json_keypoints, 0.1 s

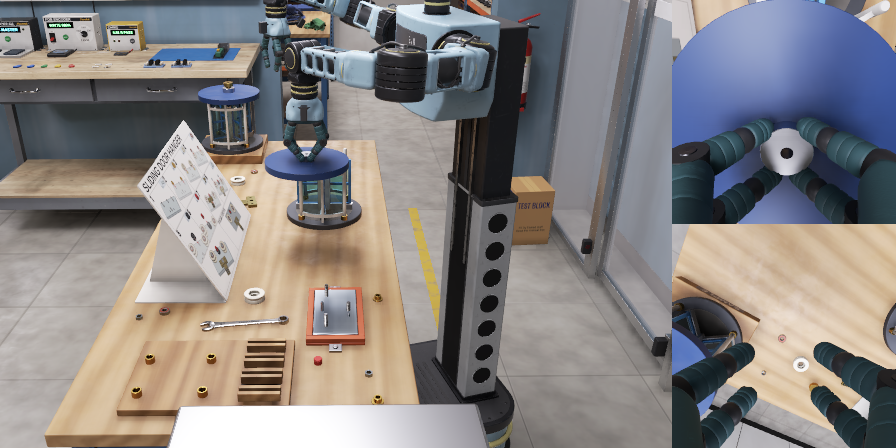R 366 -410 322, 2 1 -100, -26 96 1, 40, tips 19 -28 131, 19 28 131, -19 28 131, -19 -29 131. L 409 117 231, 1 0 -100, -96 28 -1, 14, tips 20 16 129, 19 -15 130, -19 -9 129, -19 11 129. Base. Camera 732 1530 755, -24 -87 -44, -96 27 -1
{"right": {"points": [364.1, -411.4, 441.6, 374.1, -438.7, 321.4, 358.2, -380.7, 321.9], "thumb": [18.6, -27.9, 130.8], "index": [18.6, 28.4, 130.6], "middle": [-18.6, 28.2, 130.9], "ring": [-18.6, -28.7, 131.0]}, "left": {"points": [408.6, 116.1, 351.0, 392.9, 121.3, 230.9, 425.9, 111.7, 231.1], "thumb": [20.3, 16.1, 129.4], "index": [18.6, -14.5, 130.0], "middle": [-18.6, -8.7, 128.7], "ring": [-18.6, 11.4, 129.5]}, "base": [0.0, 0.0, 0.000]}

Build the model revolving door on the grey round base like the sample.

{"right": {"points": [364.1, -411.9, 441.4, 374.2, -439.2, 321.2, 358.3, -381.1, 321.7], "thumb": [18.7, -28.3, 131.0], "index": [18.6, 29.2, 130.6], "middle": [-18.6, 28.7, 131.0]}, "left": {"points": [381.3, 58.8, 377.5, 371.2, 61.3, 257.6, 390.5, 55.9, 257.5], "thumb": [18.5, -4.4, 119.5], "index": [18.6, 19.5, 108.1], "middle": [-18.6, 19.1, 110.4], "ring": [-18.6, -19.1, 110.2]}, "base": [0.0, 0.1, 0.000]}
